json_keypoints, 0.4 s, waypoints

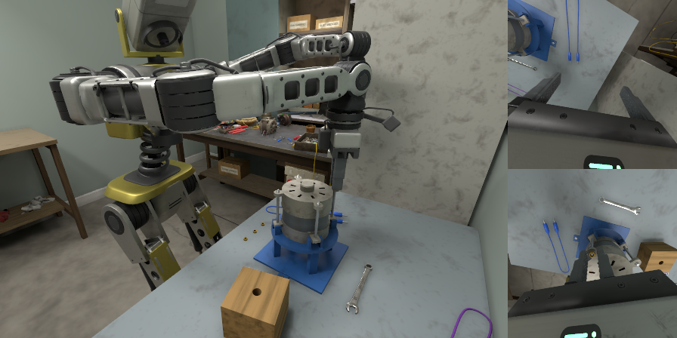R 539 -29 190, 0 0 -100, 29 -96 0, 19. L 518 194 259, 0 0 -100, 0 100 0, 110. Base. Camera 592 -540 426, -41 83 -39, 90 43 -2
{"right": {"points": [538.8, -29.1, 309.5, 533.0, -10.4, 189.6, 544.3, -47.7, 189.5]}, "left": {"points": [517.7, 193.9, 378.6, 517.8, 259.0, 258.7, 517.8, 129.0, 258.6]}, "base": [0.0, 0.0, 0.000]}

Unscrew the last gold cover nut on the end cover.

{"right": {"points": [538.4, -28.7, 309.2, 550.0, -12.8, 189.2, 526.7, -44.1, 189.2]}, "left": {"points": [517.8, 194.0, 378.6, 517.9, 259.1, 258.6, 517.8, 129.1, 258.5]}, "base": [-0.6, 0.0, 0.000]}
